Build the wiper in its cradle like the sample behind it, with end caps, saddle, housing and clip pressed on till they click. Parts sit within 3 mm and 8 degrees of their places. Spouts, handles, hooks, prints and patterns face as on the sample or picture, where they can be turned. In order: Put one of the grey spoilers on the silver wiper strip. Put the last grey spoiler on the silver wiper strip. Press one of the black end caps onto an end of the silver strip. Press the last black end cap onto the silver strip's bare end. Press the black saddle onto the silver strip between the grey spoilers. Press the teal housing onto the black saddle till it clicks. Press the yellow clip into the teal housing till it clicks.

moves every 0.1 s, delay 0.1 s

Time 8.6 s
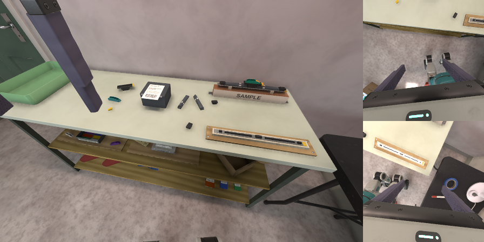C546 R617536304500600500600500505128e547476277 L448533290500600500600500505128e388482249

hold
B501500496
B503500484
B506500469
R501501500 B509500455
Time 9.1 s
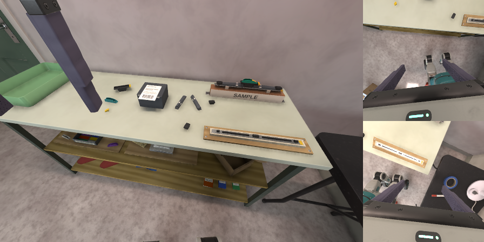C546 R617536304500600500600500505128e546476278 L448533290500600500600500505128e388482247

R501501499 L501500501 B511499444
R501500499 B513499436
B514499432
B514499431
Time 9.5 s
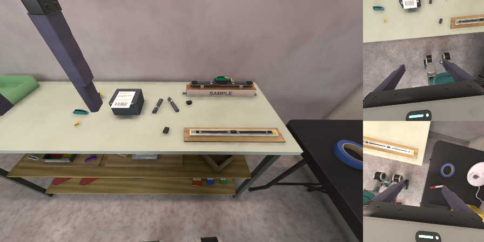C546 R617536304500600500600500505128e545476278 L448533291500600500600500505128e387482245

R500500500 B513499435
B511500443
B509500454
B506500467
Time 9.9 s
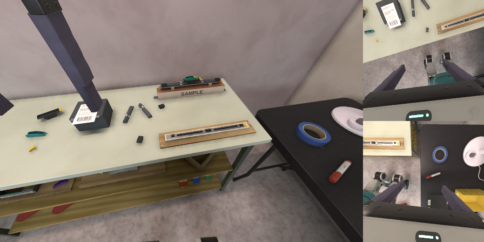C546 R617536304500600500600500505128e546476278 L448533291500600500600500505128e387482246

R499500501 B503500481
hold
L499500499
hold
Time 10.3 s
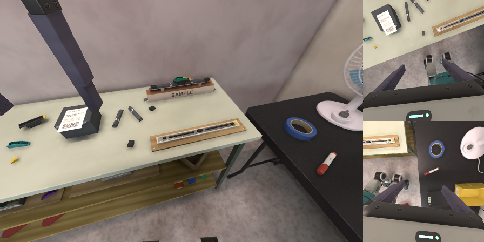C546 R617536304500600500600500505128e547476277 L448533291500600500600500505128e388482249

hold
R500500500
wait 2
B501500497
B503500486
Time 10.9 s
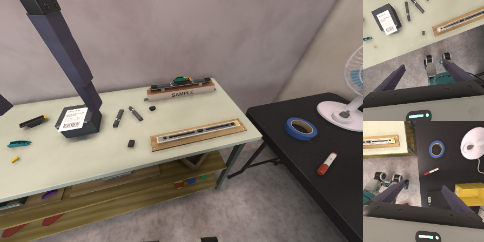C546 R617536304500600500600500505128e547476278 L448533290500600500600500505128e388482248

B506500470
R501501500 L501500501 B509500454
R502501499 B512499443
B513499436
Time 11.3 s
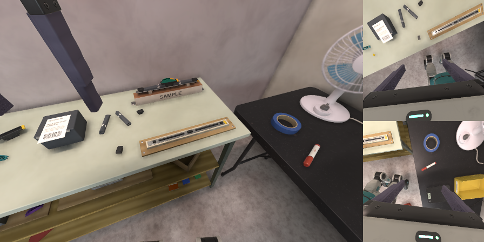C546 R617536304500600500600500505128e545476278 L448533291500600500600500505128e387482245

L501500500 B513499434
B513499436
B512499444
B509500455
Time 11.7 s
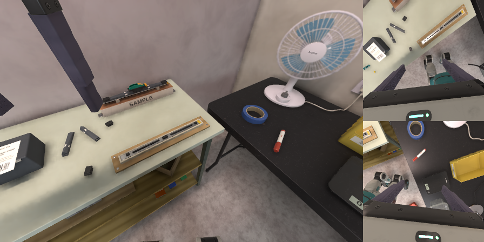C546 R617536304500600500600500505128e546476278 L448533290500600500600500505128e387482245

B506500470
R499499500 L499500499 B502500487
R498499501
L499500499
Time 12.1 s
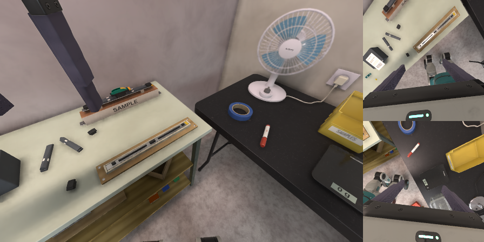C546 R617536304500600500600500505128e547476277 L448533290500600500600500505128e388482249

R500500500
hold
hold
hold
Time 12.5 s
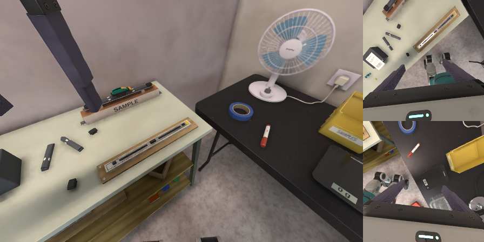C546 R617536304500600500600500505128e547476278 L448533290500600500600500505128e388482248

L494505503500505500460
L488511508500511500460
L480518513500519500460
L472524518500526500500
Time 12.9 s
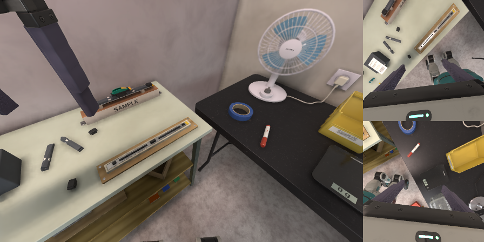C546 R617536304500600500600500505128e547476278 L445537293500600500600500493117e386485249

L465530523500532500460e480528503
L460535526500537500460e480530501
L458537527501540501460e482531501
L457537527501540501460e484530500
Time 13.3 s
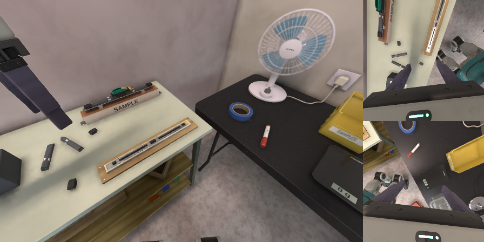C546 R617536304500600500600500505128e547476278 L429551303501600499583499445075e377497251

L458536527501540500472e487528500
L458536527501540500500e490523499
L458537528501540501500e493519500
L459538527501540501500e496518504
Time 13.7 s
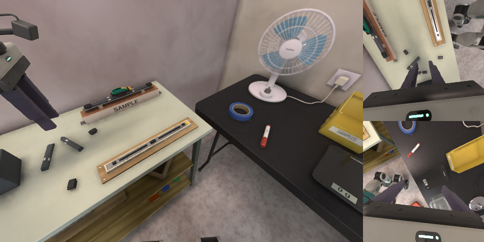C546 R617536304500600500600500505128e547476278 L410567315501600499536499407036e372509251

L464544524501540501500e496519504
L472549519501539501500e497517504
L484546511501533500500e498514503
L494539505502526500500
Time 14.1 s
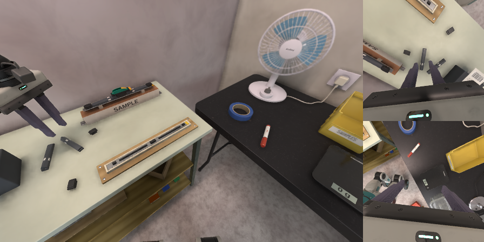C546 R617536304500600500600500505128e547476277 L396587324500600499477499403036e370517254

L499527502502518500500
L501516500501510500500
L500508501500504500500
L500503501
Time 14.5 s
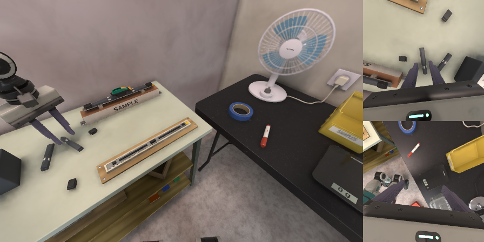C546 R617535304500600500600500505128e547476278 L395598324500600500455500411036e369522254

hold
hold
hold
L500507500
L500515500
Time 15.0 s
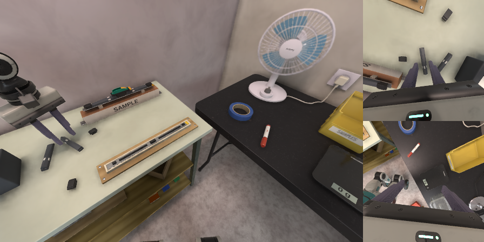C546 R617536304500600500600500505128e547476278 L395598325500600500455500411036e369522255

L500519499
L500517499
L500512500
L500507500
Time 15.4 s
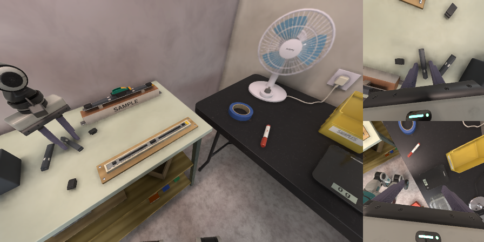C546 R617535304500600500600500505128e547476278 L395606324500600499455500411036e369524255

L500503500
hold
hold
L500500500500500500475
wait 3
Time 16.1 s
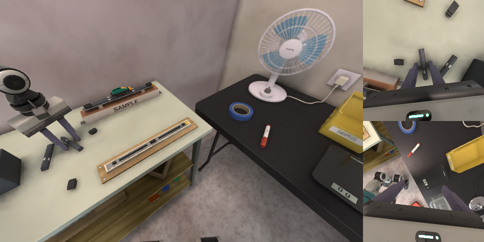C546 R617536304500600500600500505128e547476278 L395607324500600500455500411036e369525255

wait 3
L500500500500500500492
hold
hold
L500492500
L501483500
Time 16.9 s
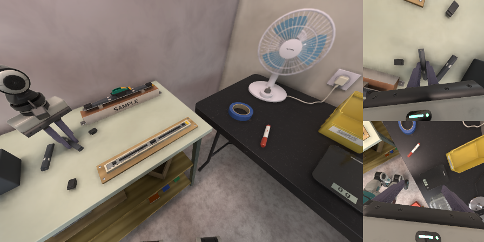C546 R617536304500600500600500505128e547476278 L395607324500600500455500411017e369525255

L505472501500496500500e501488498
L513466502500492501500
L533473504500487501500
L552485506500482500500
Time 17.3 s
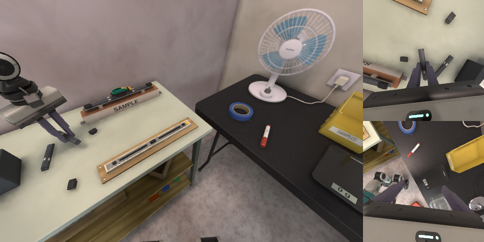C546 R617536304500600500600500505128e547476278 L398596325500600500461500408017e370521255

L560494507499481500500e521486529
L562499507500481499500e526485532
L562500507500480499500
L561500508500480499500
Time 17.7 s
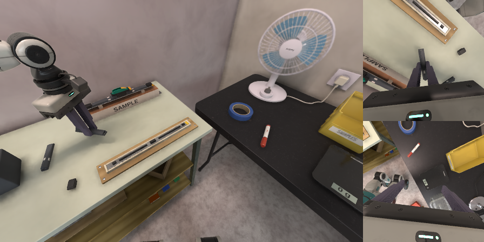C546 R617536304500600500600500505128e547476278 L423592328499600500488500401017e379515268

L562500508500480499500
L562500507500480499500e540491530
L561500507501480500500e543490527
L561500508501480500500e545494525
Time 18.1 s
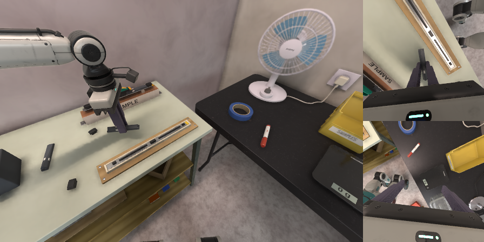C546 R617536304500600500600500505128e547476278 L450592331500600499518499402017e396511282

L561500508500480499500e548498523
L559502508500481499500e549500519
L550506506501484499500e542503514
L537510504501487499500e532506510
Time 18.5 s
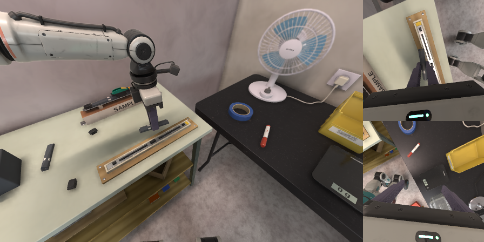C546 R617536304500600500600500505128e547476278 L477593334499600499547500412017e418510292

L520513503501491499500
L507513502500495500500
L501508500500498500500
hold
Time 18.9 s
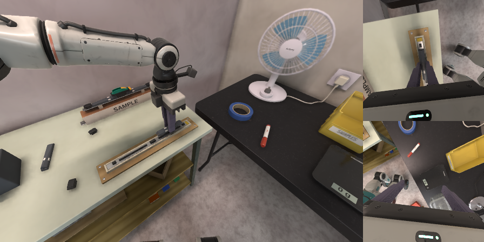C546 R617535304500600500600500505128e547476277 L488598336500600500559500420017e427512295

L499500500
hold
hold
L499504500
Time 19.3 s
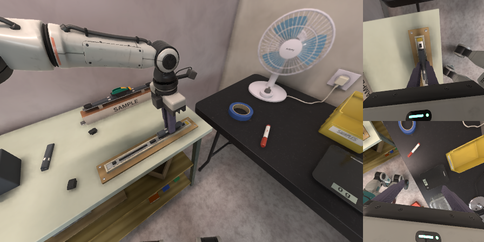C546 R617535304500600500600500505128e547476277 L488598335500600500560500420017e427513296

L499508500
L499508500
L500507500
L500506500
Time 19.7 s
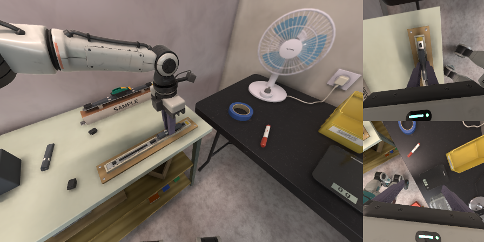C546 R617536304500600500600500505128e547476277 L488601335500600500560500420017e427514296

L500504500
L500502500
hold
hold
L500502500500500500519
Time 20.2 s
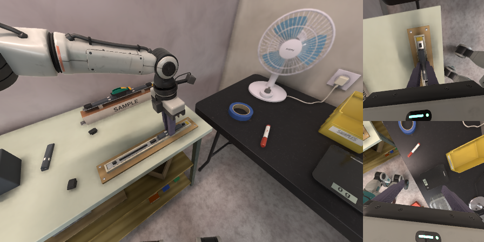C546 R617536304500600500600500505128e547476278 L488602336500600500560500420017e427515296

hold
hold
hold
hold
hold
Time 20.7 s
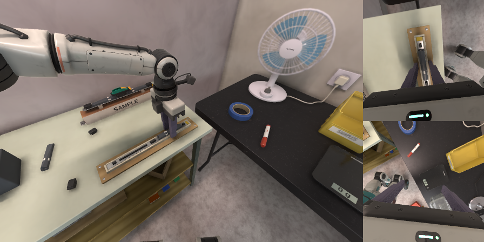C546 R617536304500600500600500505128e547476277 L488603335500600500560500420036e427515296

L500495500
L500487500
L494479498500503500500
L484473496500510500500e485485493
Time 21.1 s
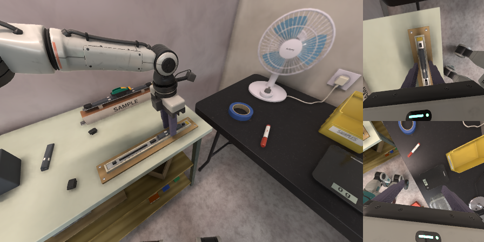C546 R617536304500600500600500505128e547476277 L488599335500600500559500419036e426514296

L469476494500518500500e471485488
L453488489500524500500e456493484
L442497487499526500500e448500480
L439499487499527501500e448504476
